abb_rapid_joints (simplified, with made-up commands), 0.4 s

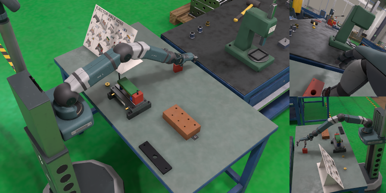R joints 1 67 59 -3 23, 876 6 73, 37 22 -90, 90 -33 29, 69, tips 16 5 124, 24 89 126, 6 89 126. Torso joints 644. Base. Camera -291 -1076 1411, 42 55 -72, 79 -61 -1
MoveAbsJ [1.5,67.2,59.5,-3.4,22.8], v10, fine, tool0;
g_MoveTo 68.6;
Set_thumb [16.2,5.4,124.2];
Set_index [24.3,88.6,125.6];
Set_middle [6.1,89.4,125.7];
Set_torso [644.2];
Set_base [0.0,0.0,0.0];

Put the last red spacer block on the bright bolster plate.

MoveAbsJ [0.3,61.6,60.7,7.4,19.5], v150, fine, tool0;
g_MoveTo 72.2;
Set_thumb [14.9,3.1,124.2];
Set_index [23.3,90.6,125.6];
Set_middle [6.0,89.6,125.7];
Set_base [-0.1,0.0,0.0];
